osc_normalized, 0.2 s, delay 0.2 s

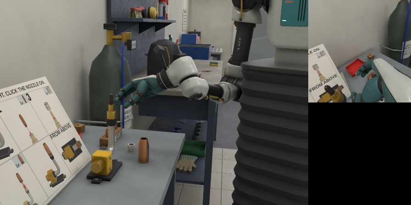R 419 -397 1004, 74 -25 -62, -32 -95 0, 45, tips 15 18 124, 24 76 125, 6 81 125, -10 40 66, -21 39 60. Base. Camera 1182 364 1256, -75 -62 -23, -64 77 2

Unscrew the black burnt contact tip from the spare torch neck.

[0.130, 0.010, 0.027, 0.007, 0.003, -0.064, 0.53, 0.000, -0.004, 0.000, 0.000, 0.001, 0.000, 0.000, -0.005, 0.000, 0.000, 0.000, 0.000, 0.000, 0.000, 0.000, 0.000, 0.000, 0.000]
